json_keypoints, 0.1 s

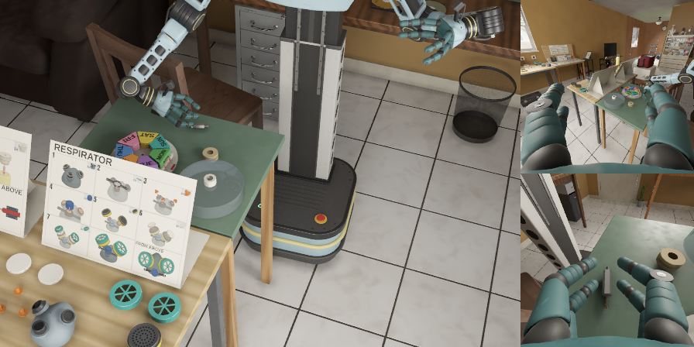R 309 -295 55, -23 84 -49, 96 26 0, 26, tips 19 -21 131, 19 21 131, -19 22 131, -19 -22 131. L 290 350 441, 58 -81 -7, -81 -58 -2, 112, tips 19 66 131, 19 -66 131, -19 -66 131, -19 66 131. Base. Camera 1819 370 1451, -67 -20 -71, -28 96 0
{"right": {"points": [336.9, -396.1, 113.2, 286.9, -301.0, 55.0, 331.5, -288.8, 54.9], "thumb": [18.5, -21.2, 131.3], "index": [18.6, 21.3, 130.9], "middle": [-18.6, 21.6, 131.2], "ring": [-18.6, -21.6, 131.5]}, "left": {"points": [220.0, 447.1, 449.6, 236.0, 311.5, 439.7, 343.3, 387.9, 442.6], "thumb": [18.6, 66.1, 131.0], "index": [18.6, -66.2, 131.0], "middle": [-18.6, -66.2, 131.0], "ring": [-18.6, 66.2, 131.0]}, "base": [0.0, 0.0, 0.000]}

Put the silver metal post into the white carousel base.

{"right": {"points": [336.1, -397.0, 105.9, 286.9, -301.5, 47.6, 331.6, -289.7, 47.5], "index": [18.6, 21.7, 130.9], "middle": [-18.6, 22.1, 131.2], "ring": [-18.6, -21.5, 131.5]}, "left": {"points": [220.1, 447.2, 449.4, 236.1, 311.6, 439.7, 343.3, 388.0, 442.5]}, "base": [0.0, -0.1, 0.000]}
